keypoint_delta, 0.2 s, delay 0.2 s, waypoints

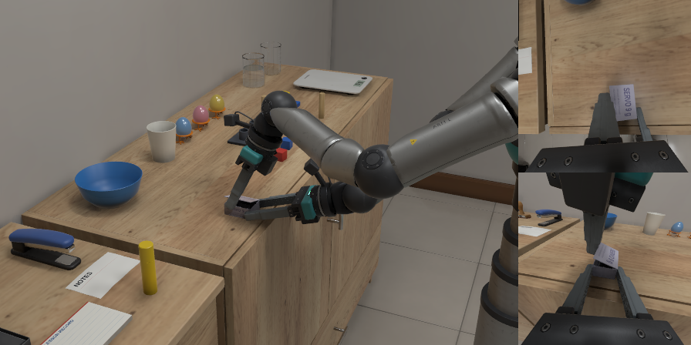R -16 692 1222, -91 29 29, 30 0 95, 43. L -63 667 1208, -42 91 2, 41 17 90, 0. Camera 706, 0 44 90, 100 1 0

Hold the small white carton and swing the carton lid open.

R500500499503499509497500491 L507475517502501503498500495
